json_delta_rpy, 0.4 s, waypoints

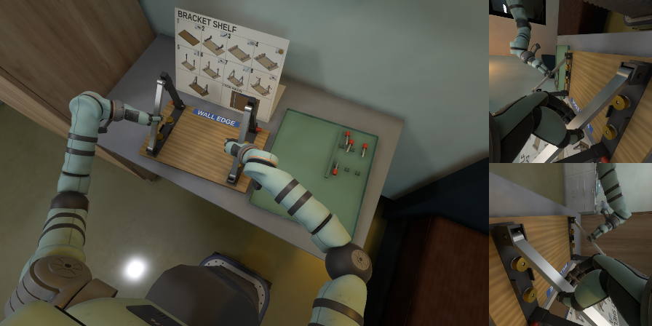R 568 135 122, 63 12 -76, -16 99 3, 15, tips 13 25 104, 18 53 105, 4 53 105. L 535 447 123, 63 4 -78, -7 100 -1, 15, tips 13 -25 104, 18 -53 105, 4 -53 105. Base. Camera 278 -73 833, 31 22 -92, 46 -89 -5

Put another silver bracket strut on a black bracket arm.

{"right": {"position": {"x": 1.1, "y": -0.1, "z": -0.7}, "rotation": {"roll": 0.1, "pitch": 0.9, "yaw": 0.1}, "grip": 0.00, "thumb": {"thumb_x": 0.4, "thumb_y": 13.1, "thumb_z": -4.0}, "index": {"index_x": -0.1, "index_y": -8.9, "index_z": -2.9}, "middle": {"middle_x": -0.7, "middle_y": -4.4, "middle_z": -1.6}}, "left": {"position": {"x": 1.1, "y": 0.8, "z": -1.2}, "rotation": {"roll": 0.1, "pitch": 0.9, "yaw": 0.0}, "grip": 0.01, "thumb": {"thumb_x": 0.9, "thumb_y": -13.1, "thumb_z": -4.0}, "index": {"index_x": -0.6, "index_y": 8.2, "index_z": -3.2}, "middle": {"middle_x": 0.1, "middle_y": 4.3, "middle_z": -1.5}}, "base": {"forward": -0.2, "left": 0.0, "turn_left": 0.0}}
